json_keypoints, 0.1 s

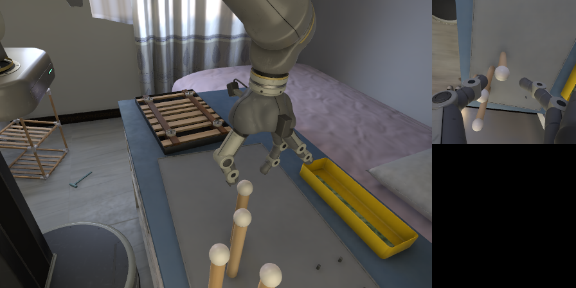R 596 -314 1027, -1 0 -100, 97 23 0, 56, tips 0 -41 176, 30 125 157, 0 38 178, -30 125 157. Base. Camera 406 -676 1366, 25 78 -57, 96 -25 7
{"arm": {"points": [596.8, -314.0, 1147.1, 559.1, -322.1, 1027.2, 633.3, -304.9, 1026.9], "thumb": [0.0, -41.3, 175.9], "index": [30.3, 125.2, 156.6], "middle": [0.0, 38.2, 177.6], "ring": [-30.3, 125.1, 156.7]}, "base": [0.0, 0.0, 0.000]}

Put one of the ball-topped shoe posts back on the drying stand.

{"arm": {"points": [596.7, -313.0, 1145.1, 559.1, -321.6, 1025.2, 633.6, -304.4, 1024.9], "thumb": [0.0, -40.9, 175.8], "index": [30.3, 125.2, 156.8], "middle": [0.0, 38.4, 177.5], "ring": [-30.3, 125.0, 156.8]}, "base": [0.1, 0.0, 0.000]}
